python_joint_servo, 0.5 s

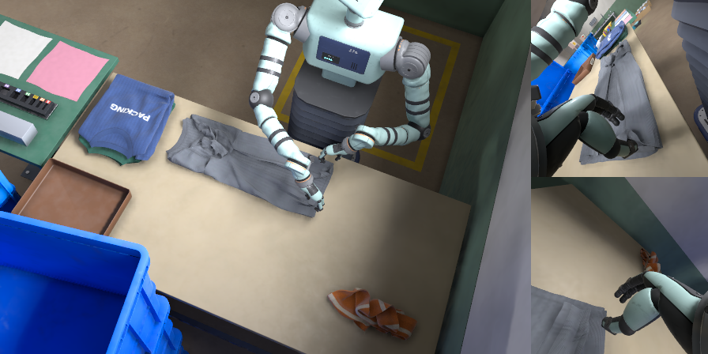R joints 60 10 -50 63 76 -66 3, 526 88 882, 0 0 -100, 43 90 0, 36, tips 13 15 104, 18 64 105, 3 64 105. L joints 11 27 -28 127 72 -98 13, 326 86 883, 0 0 -100, -43 90 0, 38, tips 13 -14 104, 18 -65 106, 4 -65 106. Torso joints 304. Base. Camera 1418 168 2671, -45 -14 -88, -38 93 5
right.servo_j([1.044, 0.176, -0.877, 1.096, 1.322, -1.146, 0.053])
right.gripper.move(0.036)
right.move_thumb(0.013, 0.015, 0.104)
right.move_index(0.018, 0.064, 0.105)
right.move_middle(0.003, 0.064, 0.105)
left.servo_j([0.196, 0.466, -0.488, 2.220, 1.250, -1.709, 0.231])
left.gripper.move(0.038)
left.move_thumb(0.013, -0.014, 0.104)
left.move_index(0.018, -0.065, 0.106)
left.move_middle(0.004, -0.065, 0.106)
torso.move(0.304)
base.move(0.000, 0.000, 0.000)

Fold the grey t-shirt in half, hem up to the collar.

right.servo_j([1.021, 0.076, -0.856, 0.822, 1.415, -1.022, -0.351])
right.gripper.move(0.038)
right.move_thumb(0.013, 0.014, 0.104)
left.servo_j([0.136, 0.436, -0.513, 2.055, 1.205, -1.548, -0.085])
left.move_thumb(0.013, -0.013, 0.104)
left.move_middle(0.004, -0.064, 0.106)
